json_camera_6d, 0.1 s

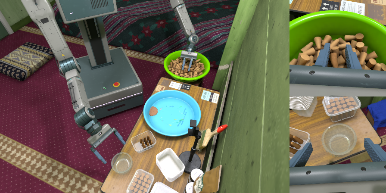R -143 254 882, 61 78 14, -66 59 -47, 110. L 290 -192 1341, -22 98 2, -95 -21 24, 32. Camera 927, -5 -65 -76
{"right": {"position": [-0.143, 0.254, 0.882], "rotation": [0.447, -0.194, -0.873, -0.659, 0.590, -0.468], "gripper": 0.110}, "left": {"position": [0.290, -0.192, 1.341], "rotation": [-0.240, -0.032, -0.970, -0.946, -0.215, 0.242], "gripper": 0.032}}

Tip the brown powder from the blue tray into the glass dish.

{"right": {"position": [-0.143, 0.254, 0.882], "rotation": [0.446, -0.194, -0.874, -0.659, 0.590, -0.468], "gripper": 0.110}, "left": {"position": [0.286, -0.201, 1.318], "rotation": [-0.242, -0.032, -0.970, -0.946, -0.214, 0.243], "gripper": 0.032}}
